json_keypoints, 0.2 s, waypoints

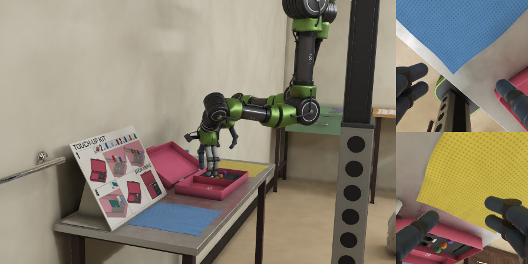R 495 -270 957, -12 37 -92, -85 -52 -10, 51, tips 0 -34 145, 12 33 147, -12 33 147. L 362 404 1008, 0 0 -100, 64 -77 0, 76, tips 0 47 146, 12 -46 147, -12 -46 147. Base. Camera -153 1942 1418, 33 -93 -17, -94 -34 2
{"right": {"points": [509.9, -314.2, 1067.8, 525.3, -251.1, 960.9, 465.5, -288.2, 953.8], "thumb": [0.0, -34.4, 145.2], "index": [11.5, 33.4, 146.8], "middle": [-11.5, 33.4, 146.8]}, "left": {"points": [361.4, 403.9, 1127.8, 392.4, 367.0, 1007.9, 331.0, 440.8, 1007.7], "thumb": [0.0, 47.4, 145.6], "index": [11.5, -45.7, 147.0], "middle": [-11.5, -45.7, 147.0]}, "base": [0.0, 0.0, 0.000]}

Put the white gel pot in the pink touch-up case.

{"right": {"points": [560.4, -279.1, 1041.2, 578.1, -203.0, 943.3, 512.6, -232.0, 935.4], "thumb": [0.0, -35.3, 144.8], "index": [11.5, 33.8, 147.3], "middle": [-11.5, 33.8, 147.3]}, "left": {"points": [361.5, 403.9, 1127.7, 392.8, 366.8, 1007.8, 331.0, 440.9, 1007.6], "thumb": [0.0, 47.7, 145.6], "index": [11.5, -46.1, 147.0], "middle": [-11.5, -46.1, 147.0]}}
